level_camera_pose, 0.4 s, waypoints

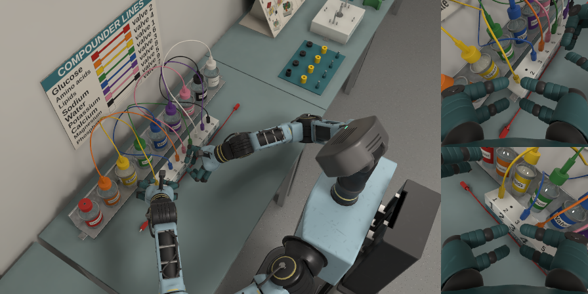R -103 1193 716, -81 59 -1, -21 -27 94, 14, tips 19 -15 109, 19 15 109, -19 15 109, -19 -15 109. L -194 1157 629, -22 62 75, 97 24 9, 14, tips 19 15 109, 19 -15 109, -19 -15 109, -19 15 109. Base. Camera 1281, 1 83 56, 100 -1 0
R474798429419559499479473594014t500500500i500500500m500500500r500500500 L451789407478562575597524509014t500500500i500500500m500500500r500500500 B500500500

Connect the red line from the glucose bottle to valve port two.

R495804450450586492446476580014i500499500 L451799403492587549596521479014m500499500r500501500
